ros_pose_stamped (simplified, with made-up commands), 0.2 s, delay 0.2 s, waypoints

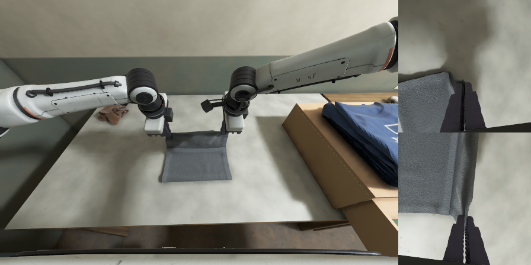R 512 -102 928, 30 0 -95, 95 2 30, 4. L 500 128 930, 30 0 -95, 95 -2 30, 4. Base. Head 0 49. Camera 148 0 1332, 66 0 -75, 0 -100 0
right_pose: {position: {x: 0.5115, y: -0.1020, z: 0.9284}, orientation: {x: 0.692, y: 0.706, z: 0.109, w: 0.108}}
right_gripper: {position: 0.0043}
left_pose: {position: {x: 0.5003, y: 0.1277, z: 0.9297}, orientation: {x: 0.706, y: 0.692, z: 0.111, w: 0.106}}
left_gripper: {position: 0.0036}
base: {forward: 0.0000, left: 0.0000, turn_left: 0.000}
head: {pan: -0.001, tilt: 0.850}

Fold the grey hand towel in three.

right_pose: {position: {x: 0.4986, y: -0.1032, z: 0.9263}, orientation: {x: 0.691, y: 0.706, z: 0.109, w: 0.109}}
right_gripper: {position: 0.0000}
left_pose: {position: {x: 0.4874, y: 0.1274, z: 0.9267}, orientation: {x: 0.706, y: 0.692, z: 0.112, w: 0.106}}
left_gripper: {position: 0.0000}
base: {forward: -0.0001, left: 0.0000, turn_left: 0.000}
